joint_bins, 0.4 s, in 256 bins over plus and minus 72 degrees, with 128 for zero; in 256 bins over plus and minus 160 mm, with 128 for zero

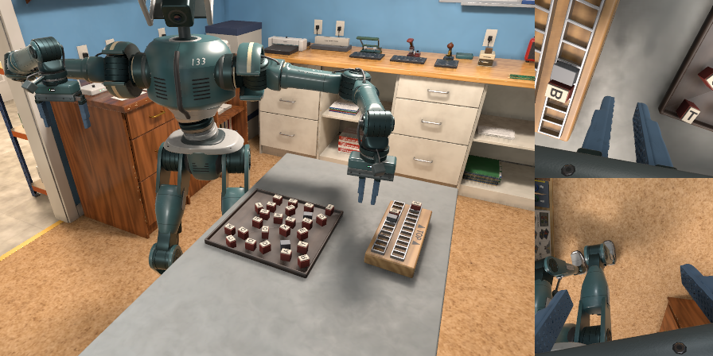R joints 110 85 -84 137 -69 106 -124, 271 -310 1076, 0 0 -100, 0 -100 0, 110. L joints 67 81 -67 82 -94 91 -14, 413 554 947, -1 1 -100, -24 -97 0, 21. Torso joints 400. Base. Camera 1263 375 1488, -86 -8 -50, -9 100 -1

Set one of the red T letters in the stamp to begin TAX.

128 128 128 128 128 128 128 255 125 127 130 166 127 129 194 48 128 128 128 128
